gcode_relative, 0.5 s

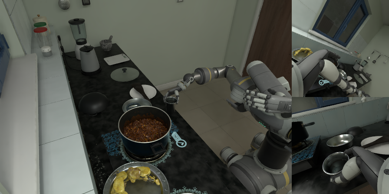R 525 -451 75, 46 66 -59, 82 -58 0, 61, tips 12 6 105, 18 81 106, 3 77 105, -10 76 102, -23 78 91. L 472 50 451, -14 -97 -19, -98 17 -10, 81, tips 13 10 103, 18 -89 104, 3 -89 105, -11 -90 102, -24 -88 86. Camera 1072 434 877, -31 -74 -59, -91 41 -3

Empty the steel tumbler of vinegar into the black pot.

T1 G91 G1 X12.1 Y5.9 Z77.5 A-2.5 B0.3 C2.3 S44.2
T1 M100 (thumb) 0.7 8.0 -2.0
T1 M100 (index) -0.3 -5.3 -0.7
T1 M100 (middle) 0.7 -3.9 -1.0
T1 M100 (ring) 0.0 -1.1 0.0
T1 M100 (little) -0.1 -1.0 -0.4
